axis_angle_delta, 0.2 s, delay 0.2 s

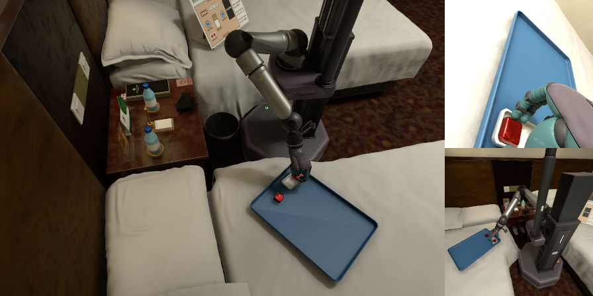R 118 499 559, 12 6 -99, -41 91 1, 38, tips 15 19 124, 23 70 126, 6 74 125, -10 42 58, -22 41 53. Base. Camera 476 1063 1546, -5 -59 -80, -100 10 -1

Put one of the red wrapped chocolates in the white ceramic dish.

position: 0.3 0.3 1.5; rotation: -0.23 -0.02 0.97 0.2; gripper: 5.4; thumb: 0.0 -0.6 0.0; index: 0.0 1.6 0.0; middle: 0.0 0.7 0.0; ring: 0.0 -0.3 0.3; little: 0.0 0.0 0.2
